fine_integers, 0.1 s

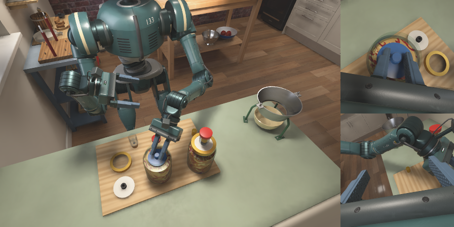R 392 -82 1125, 19 92 -34, 97 -23 -9, 110. L 566 -69 964, 47 -55 -69, -76 -65 1, 26. Base. Camera 892 -128 1567, -62 22 -76, 35 94 -1
39201,-8214,112474,-16811,-12346,-10878,11000,56596,-6854,96430,23747,-10927,10147,2598,0,0,0

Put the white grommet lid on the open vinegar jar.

40069,-9204,111257,-17392,-12197,-10945,10500,56531,-6815,98025,23709,-10923,10225,2598,0,3,0
